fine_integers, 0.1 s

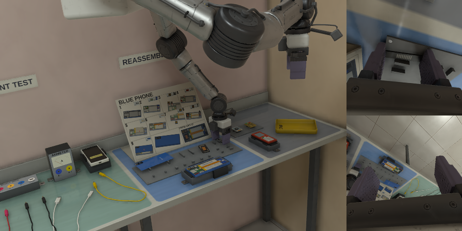R 508 3 442, 0 0 -100, 0 -100 0, 94. L 242 437 16, 0 0 -100, 73 -68 0, 58. Camera 398 -1025 721, -23 90 -36, 97 20 -10
50835,312,44234,-31416,2,-8,9400,24195,43660,1604,28801,12522,-14,5823

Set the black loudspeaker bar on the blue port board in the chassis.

50851,266,44250,-31419,-5,-10,9400,24271,43537,2004,28801,12521,-14,5435
